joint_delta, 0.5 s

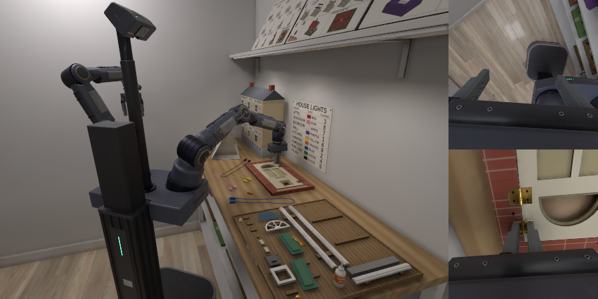R joints 13 67 -42 40 22 70 110, 606 -480 910, 0 0 -100, -58 82 0, 11. L joints -6 -9 -4 99 -21 91 2, 322 311 1231, 0 0 -100, 0 -100 0, 110. Torso joints 588. Base. Camera -807 -672 1471, 89 34 -32, 34 -94 -3

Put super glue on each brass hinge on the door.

R496488498497496516501489 B500500500
